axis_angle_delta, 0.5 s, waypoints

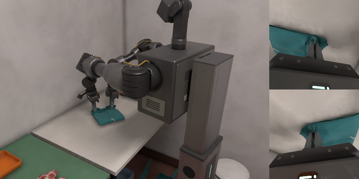R 577 -77 41, 4 10 -99, -94 35 0, 7. L 619 35 42, -3 -10 -99, 94 -35 0, 4. Base. Camera -437 852 764, 60 -69 -40, -75 -66 1

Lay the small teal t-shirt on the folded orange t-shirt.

right position: 1.0 -0.4 -0.1; gripper: 4.2
left position: 0.9 -0.4 -0.1; rotation: 0.38 0.93 0.00 0.1; gripper: 4.2
base: 0.0 0.0 0.0
